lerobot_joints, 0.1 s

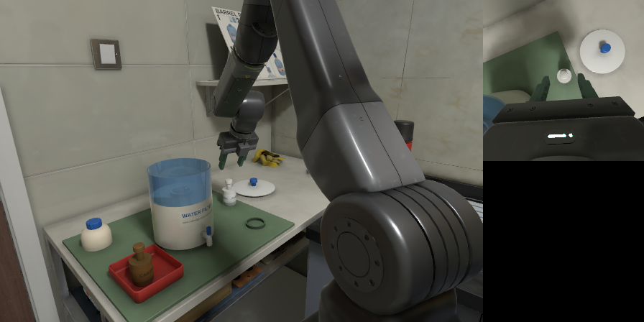R joints 12 44 82 7 24 -11, 671 -183 158, 51 -6 -86, -11 -99 0, 56. Torso joints 434. Camera -67 288 439, 78 -54 -30, -57 -82 -1
{"j1.pos": 11.9, "j2.pos": 43.9, "j3.pos": 82.0, "j4.pos": 7.0, "j5.pos": 23.6, "j6.pos": -11.1, "grip.pos": 51, "t1.pos": 434.0}

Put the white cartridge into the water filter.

{"j1.pos": 11.9, "j2.pos": 44.4, "j3.pos": 82.1, "j4.pos": 7.2, "j5.pos": 22.9, "j6.pos": -11.3, "grip.pos": 51, "t1.pos": 434.1}
